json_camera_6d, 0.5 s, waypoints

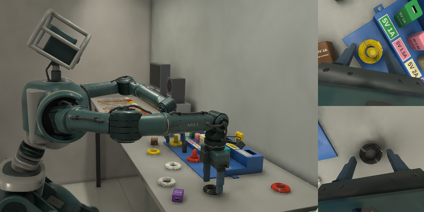R 175 252 1022, -2 98 20, 32 19 -93, 76. L 78 165 1472, 19 79 58, 89 10 -44, 71. Base. Camera 463, 2 -98 -19
{"right": {"position": [0.175, 0.252, 1.022], "rotation": [0.948, -0.046, 0.315, 0.317, 0.194, -0.928], "gripper": 0.076}, "left": {"position": [0.078, 0.165, 1.472], "rotation": [0.404, -0.603, 0.688, 0.894, 0.103, -0.435], "gripper": 0.071}, "base": [0.000, 0.000, 0.000]}

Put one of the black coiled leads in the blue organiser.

{"right": {"position": [0.174, 0.267, 1.025], "rotation": [0.948, -0.046, 0.315, 0.318, 0.194, -0.928], "gripper": 0.076}, "left": {"position": [0.078, 0.165, 1.472], "rotation": [0.404, -0.602, 0.688, 0.895, 0.104, -0.434], "gripper": 0.071}, "base": [0.000, 0.000, 0.000]}
